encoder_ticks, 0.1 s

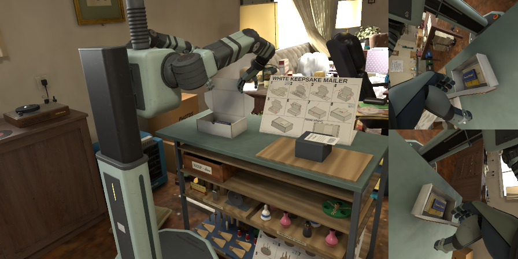R joints 108 10 29 46 -16 -75 -134, 615 -87 943, 35 25 -90, -79 59 -14, 64, tips 13 1 105, 18 78 105, 3 78 105, -10 79 102. L joints 114 21 33 58 8 -71 -156, 602 159 943, 37 -23 -90, 74 66 13, 64, tips 12 -1 105, 17 -78 105, 3 -77 105, -11 -78 102. Torso joints 699. Base. Camera -615 -872 1283, 67 65 -35, 67 -74 -9
3275,2161,2382,2570,1866,1192,519,64,13,1,105,18,78,105,3,78,105,-10,79,102,3342,2283,2425,2709,2144,1240,275,64,12,-1,105,17,-78,105,3,-77,105,-11,-78,102,699,0,0,2048

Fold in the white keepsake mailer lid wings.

3238,2146,2379,2546,1864,1208,515,65,13,1,105,18,78,105,3,78,105,-10,79,102,3310,2282,2422,2702,2129,1260,271,64,12,-1,105,17,-78,105,3,-77,105,-11,-79,102,699,0,0,2048
